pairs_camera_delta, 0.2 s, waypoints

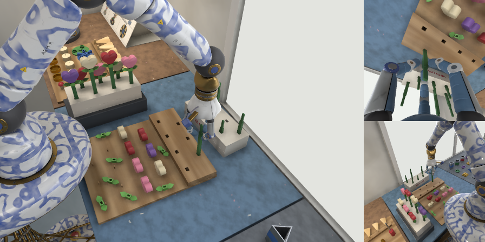R 58 35 887, -3 71 71, -44 -65 62, 20, tips 0 -19 146, 15 9 146, -16 9 146. Base. Camera 792, 4 -70 -71

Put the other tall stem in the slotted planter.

position x=+0 y=+1 z=+1 rotation rx=+0.0 ry=+0.1 rz=-0.1 grip=-6 thumb thumb_x=+0 thumb_y=+2 thumb_z=+0 index index_x=-2 index_y=-1 index_z=-1 middle middle_x=+2 middle_y=-1 middle_z=-1
